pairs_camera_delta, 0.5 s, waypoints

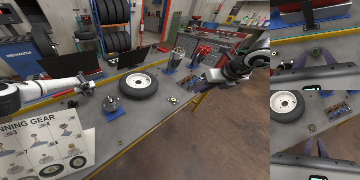R 339 3 475, 1 38 93, 100 -1 0, 22. L -396 21 765, -32 29 90, 83 -38 41, 62. Base. Head 0 43. Camera 1363, 0 -73 -68

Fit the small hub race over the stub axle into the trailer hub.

R: position x=+0 y=+0 z=+0 | L: position x=-1 y=+1 z=+3 rotation rx=+0.1 ry=+0.0 rz=+0.1 grip=-40 | base forward=+0 left=+0 turn_left=+0.0
